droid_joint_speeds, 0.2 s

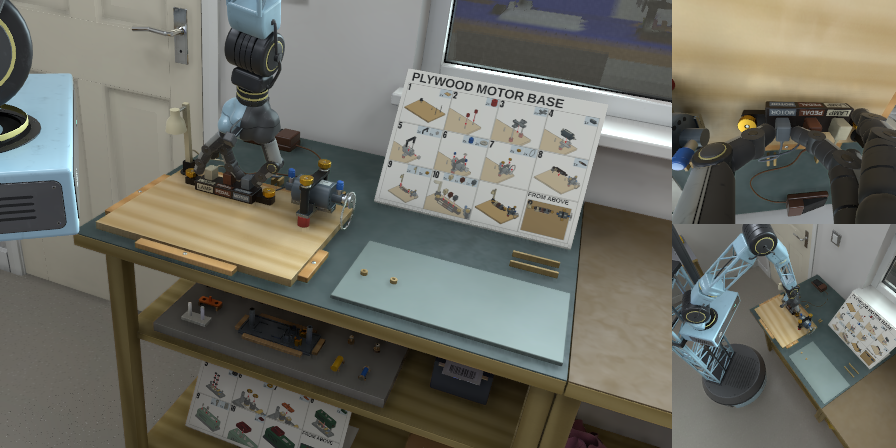R joints -27 44 14 121 -7 7 -96, 482 405 63, 2 21 -98, -76 63 12, 18, tips 0 -23 175, 30 95 176, 0 18 177, -30 99 175. Torso joints 600. Base. Camera 206 -774 615, 33 81 -48, 94 -33 8

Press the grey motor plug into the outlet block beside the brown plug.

[0.02, -0.09, 0.03, 0.02, 0.00, 0.07, 0.01, 0.81, 0.000, -0.035, 0.004, 0.000, 0.045, -0.028, 0.000, 0.041, 0.001, 0.000, 0.043, -0.028, 0.000, 0.000, 0.000, 0.00]
